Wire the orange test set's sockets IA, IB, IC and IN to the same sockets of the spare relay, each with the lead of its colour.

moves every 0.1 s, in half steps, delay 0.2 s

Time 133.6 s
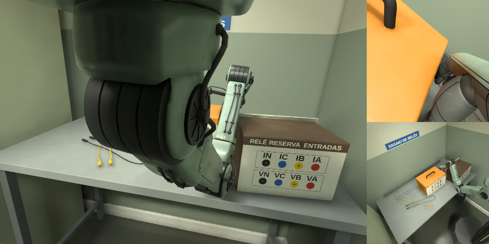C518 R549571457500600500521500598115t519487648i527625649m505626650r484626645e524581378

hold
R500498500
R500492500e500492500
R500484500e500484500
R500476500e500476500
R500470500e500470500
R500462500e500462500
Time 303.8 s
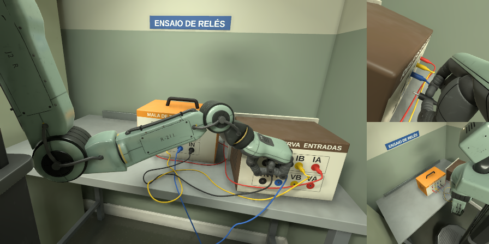C518 R566577378527594519596476483000t523543628i525566631m508554574r486552566e438551352

R501500510m500500501r500499501
R500498508
R500498508
R500500508
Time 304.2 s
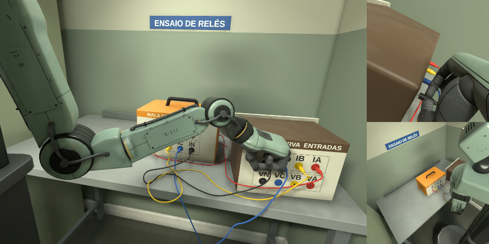C518 R566577382526595518596476485000t523543628i525566631m508554575r486552567e440551353

Rt501512494i502488493
Rt502514492i503486491
Rt502517491i503484490
Rt503519489i504482488
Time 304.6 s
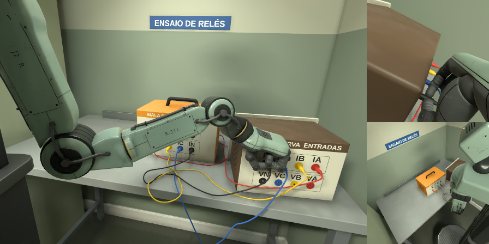C518 R566577383526595518596476485000t523543628i525566631m508554575r486551567e440551353

Rt503522486i504479485
R501500510t503523485i504477483
R501500516t504525485i505476483
R501500520
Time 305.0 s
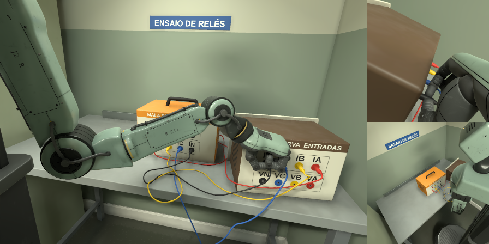C518 R566577383526595518596476485000t523543628i525566631m508554575r486551567e440551353

R503500520
R503500522
R501500524
R501500524
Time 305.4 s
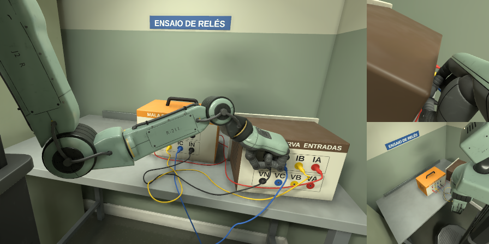C518 R567577385526595518596477485000t521544628i525566631m508554575r486551567e441550354

R501500522
hold
R501500516
R501500514t504519490i504481488
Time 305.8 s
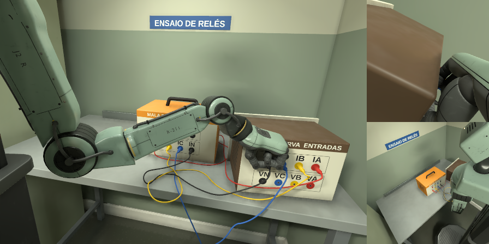C518 R567577386526595518596477485000t521544628i525566631m508554575r486551567e441550354

R500500506t501507497i501493497
R498498496t500499500i500500501
R495492490i500501500
R493484486t500499499
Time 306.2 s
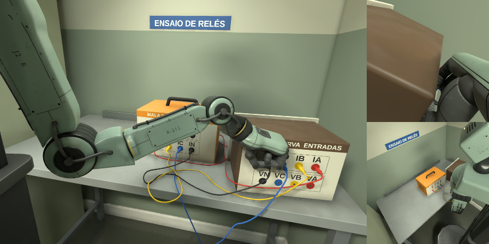C518 R567577386526595518596476485000t521543628i524566632m508554575r486551567e441550354

R489472479t500499500i500501499
R488466469t500497500i500503499m500500501r500500501
R487470455t501494500i499508499m500499506r500498506
R489478447t501494500m500499507r500497508
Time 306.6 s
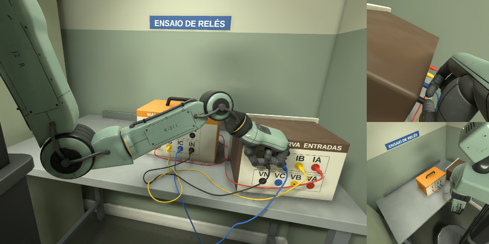C518 R565572382526595518596476485000t521542628i524568631m508554575r486551567e440551353

R491486454t501497501m500500507r500497508
R494492466m500500507r500499506
R497496482m500500507r500500504
hold
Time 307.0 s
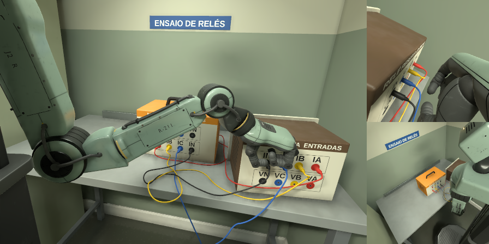C518 R562568372526595518596476485009t522537629i524575631m508553583r487548576e438551351

Rr500500502
Rm500500501r500500501
R502496498t500498500i500502500
R507488488496498506500t500495500i499505500
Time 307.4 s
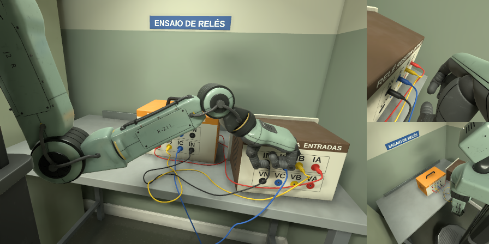C518 R562567371526595518596476485008t522537629i524576631m508553589r486548579e438551350

R519480475491496513500t500491500i499509500
R530472460487494519500t500491501i499508500
R535464452485494525500t500494500
R531462452485494525500
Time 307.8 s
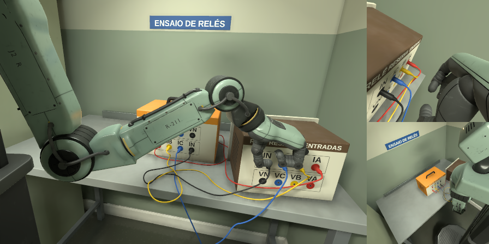C518 R565565366520597514598482488018t522530629i523582631m508553589r486548580e443550350

R526466458487494521500
R518476471491494515500
R511482479493496510500
R505490490
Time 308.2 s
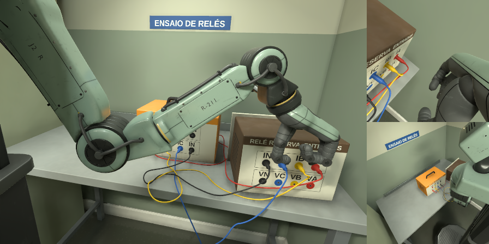C518 R570557356503600505600498494023t522527629i522586631m508553589r486548580e462543349

R502496498498500502500
hold
hold
R500500500
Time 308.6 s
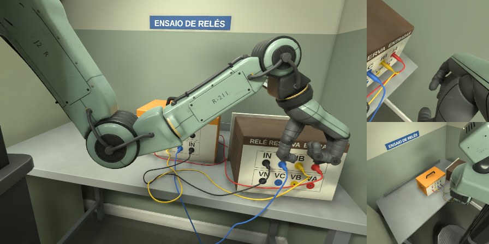C518 R571556354498600503600502495023t522526629i522586631m508553589r486548580e467541348

hold
hold
hold
hold
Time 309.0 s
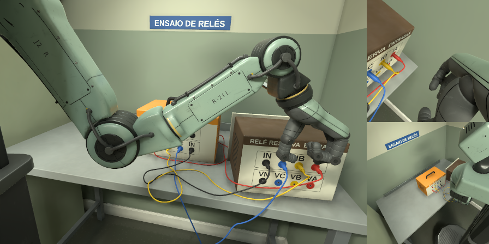C518 R571556354499600503600502495023t522526629i522586631m508553589r486548580e467541348

hold
hold
hold
hold
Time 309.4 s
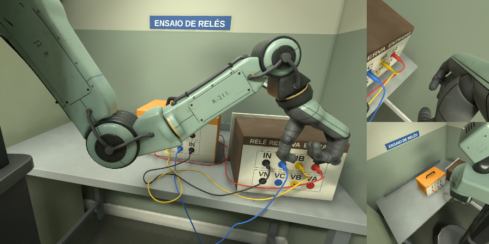C518 R571556354499600503600502495023t522526629i522586631m508553589r486548580e467541348

done
